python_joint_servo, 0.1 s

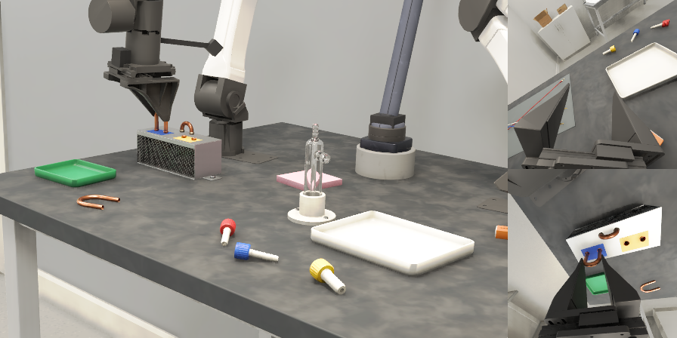R joints -5 -17 125 72 96 12, 213 -322 95, 0 -10 -100, 30 95 -9, 30. L joints -57 -48 172 14 27 95, 280 322 114, 91 -24 -34, -40 -69 -60, 75. Camera 1275 633 362, -79 -56 -25, -59 81 2
right.servo_j([-0.093, -0.290, 2.175, 1.250, 1.669, 0.207])
right.gripper.move(0.030)
left.servo_j([-0.990, -0.833, 2.999, 0.247, 0.469, 1.665])
left.gripper.move(0.075)

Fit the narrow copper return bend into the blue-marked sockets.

right.gripper.move(0.041)
